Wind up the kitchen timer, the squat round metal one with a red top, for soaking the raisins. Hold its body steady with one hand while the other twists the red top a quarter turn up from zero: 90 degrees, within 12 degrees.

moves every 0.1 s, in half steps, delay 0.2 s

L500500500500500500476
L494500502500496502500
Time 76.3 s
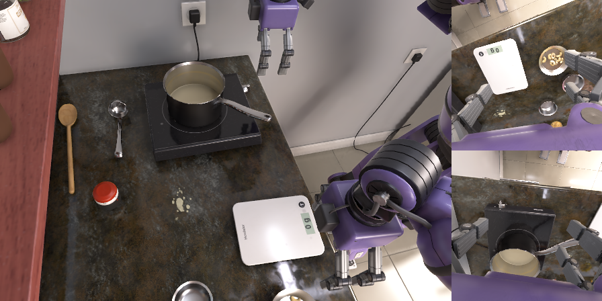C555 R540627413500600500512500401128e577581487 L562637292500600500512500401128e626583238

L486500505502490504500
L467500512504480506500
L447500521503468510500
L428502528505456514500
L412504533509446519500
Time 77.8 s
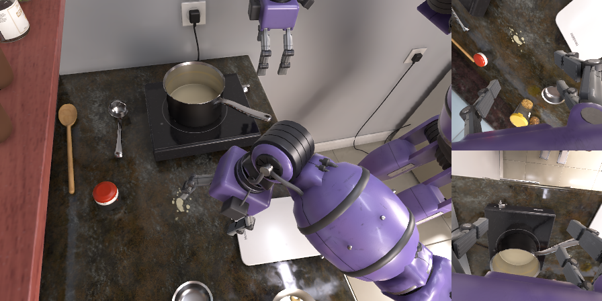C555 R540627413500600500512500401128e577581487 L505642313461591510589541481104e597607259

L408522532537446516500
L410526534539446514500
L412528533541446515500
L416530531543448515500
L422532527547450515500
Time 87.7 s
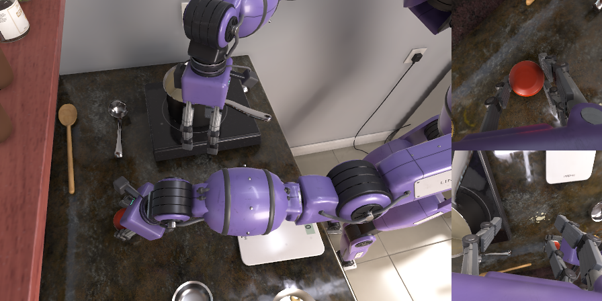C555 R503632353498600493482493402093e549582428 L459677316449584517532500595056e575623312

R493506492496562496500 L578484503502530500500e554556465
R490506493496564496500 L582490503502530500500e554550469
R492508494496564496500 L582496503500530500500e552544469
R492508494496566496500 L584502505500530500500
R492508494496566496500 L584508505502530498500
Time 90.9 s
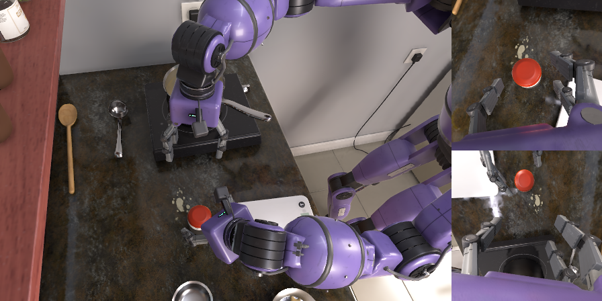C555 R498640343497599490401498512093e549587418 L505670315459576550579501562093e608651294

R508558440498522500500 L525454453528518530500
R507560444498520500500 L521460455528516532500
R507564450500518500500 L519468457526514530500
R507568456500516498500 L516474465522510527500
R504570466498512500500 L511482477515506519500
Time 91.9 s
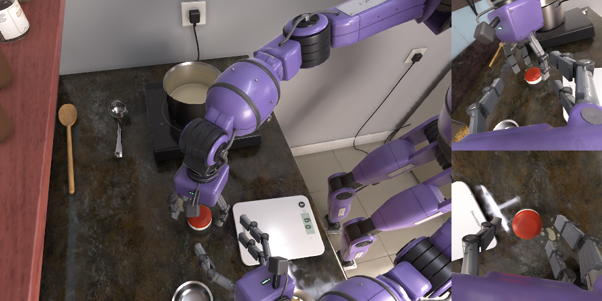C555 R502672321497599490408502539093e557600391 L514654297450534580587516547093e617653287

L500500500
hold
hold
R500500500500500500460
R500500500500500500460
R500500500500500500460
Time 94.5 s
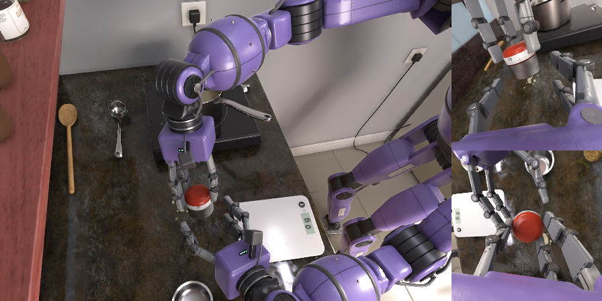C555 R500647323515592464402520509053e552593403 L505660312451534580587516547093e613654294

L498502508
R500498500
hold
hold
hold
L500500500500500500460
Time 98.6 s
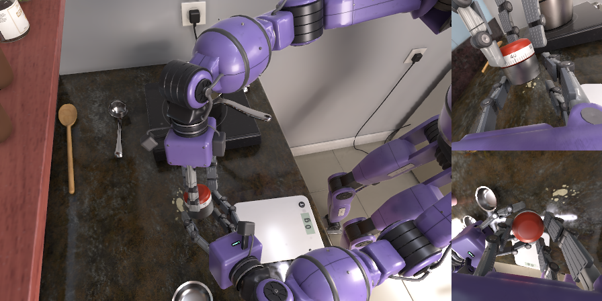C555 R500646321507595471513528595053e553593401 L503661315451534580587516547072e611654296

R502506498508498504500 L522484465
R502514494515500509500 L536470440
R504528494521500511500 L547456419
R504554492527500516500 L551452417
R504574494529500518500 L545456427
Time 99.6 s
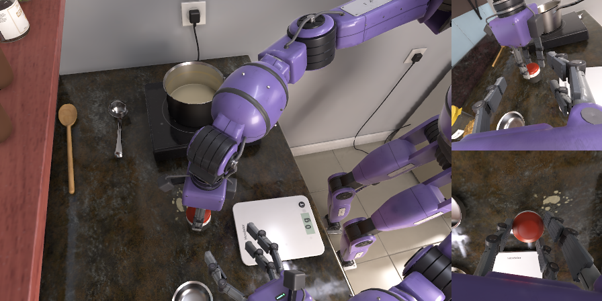C555 R501670319490599499510502599053e558597387 L519647290451534580587516547082e619651282

R502508500
hold
R500502500 L500500500
hold
hold
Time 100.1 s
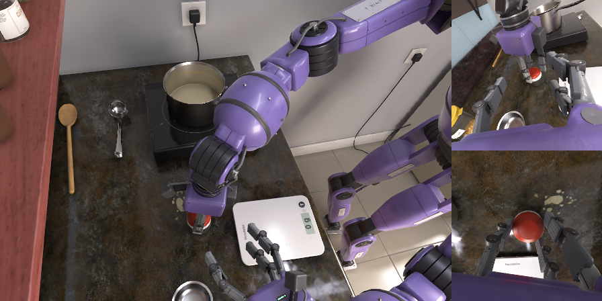C555 R501673319489599500510501599053e560599385 L519647290451534580587516547082e619651281

R500502500500500500540
R500502500500500500540
R500500500500500500540
R500500500500500500540
R500498500500500500540
R500492500500500500533
R500482500
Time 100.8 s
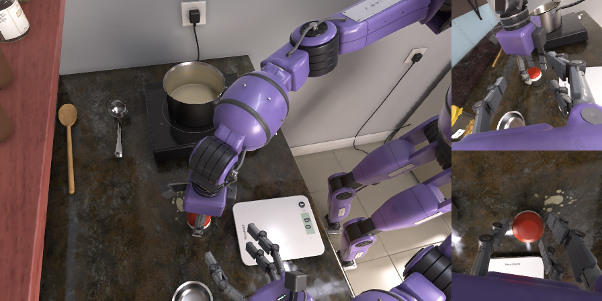C555 R501674319490599500510501599075e560600384 L519647290451534580587516547082e619651281

R500472500
R502452500
R504434500
R504426500
R504432500
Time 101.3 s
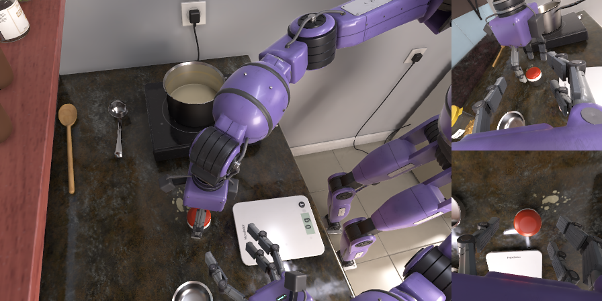C555 R502665319489599500510501599099e558597387 L519647290451534580587516547082e619651281

R502450500
R500470500
R500488500
R500494500
hold
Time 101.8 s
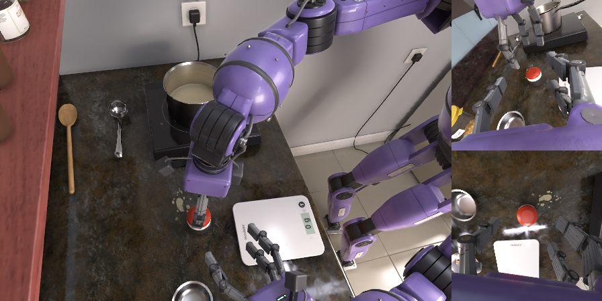C555 R502651319489599500510501599099e555589390 L519647290451534580587516547082e619651281

hold
hold
hold
hold
hold
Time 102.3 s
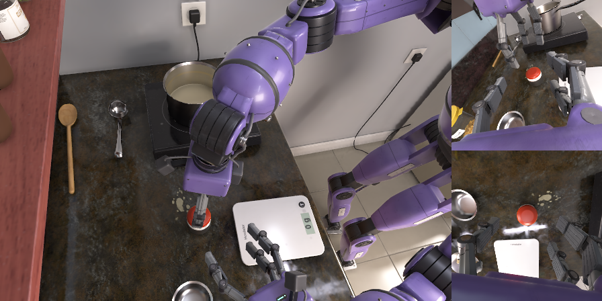C555 R502651319490599500510501599099e555589390 L519647290451534580587516547082e619651281

hold
hold
hold
hold
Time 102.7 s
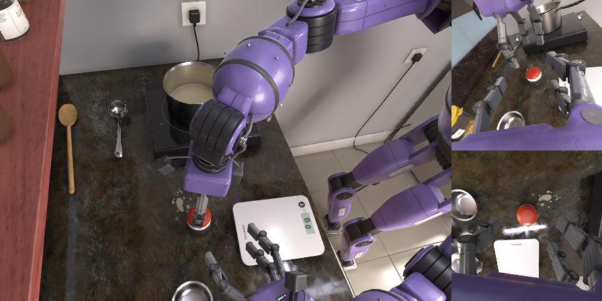C555 R502651319490599500510501599099e555589390 L519647290451534580587516547082e619651281

hold
hold
hold
hold
hold
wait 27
done
